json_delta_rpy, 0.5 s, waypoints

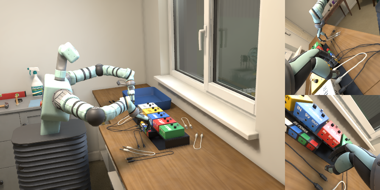R 519 -316 89, 0 0 -100, 99 -15 0, 20, tips 12 23 104, 20 55 105, 5 55 105. L 537 17 153, 0 1 -100, 3 100 1, 19, tips 12 -23 104, 20 -55 105, 6 -55 105. Base. Camera 51 -1932 804, 27 92 -29, 95 -29 -5

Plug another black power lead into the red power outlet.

{"right": {"position": {"x": -0.3, "y": 2.5, "z": -17.9}, "rotation": {"roll": -0.1, "pitch": -0.1, "yaw": -0.1}, "grip": 0.25, "thumb": {"thumb_x": 0.3, "thumb_y": 0.7, "thumb_z": -0.1}, "index": {"index_x": 0.0, "index_y": -0.1, "index_z": 0.0}, "middle": {"middle_x": 0.1, "middle_y": 0.9, "middle_z": 0.4}}, "left": {"position": {"x": -0.3, "y": 0.2, "z": 0.3}, "grip": 0.25, "thumb": {"thumb_x": 0.6, "thumb_y": -0.1, "thumb_z": 0.0}, "index": {"index_x": -0.3, "index_y": 0.2, "index_z": -0.1}, "middle": {"middle_x": 0.0, "middle_y": 0.2, "middle_z": -0.1}}, "base": {"forward": -0.1, "left": 0.0, "turn_left": 0.0}}
